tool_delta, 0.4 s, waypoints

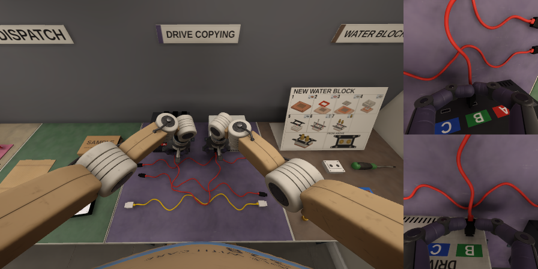R 63 619 408, -1 98 19, -100 -1 -2, 10, tips 0 -14 130, 0 13 130. L -125 617 396, -30 94 15, -96 -29 -7, 0, tips 0 9 132, 0 -3 126. Base. Head 0 50. Camera 658, 0 77 64, 100 0 0

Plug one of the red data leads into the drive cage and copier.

R497500500500500500490t500523482i500466465 L507501495500502493530t500512498i500478505 B500500500
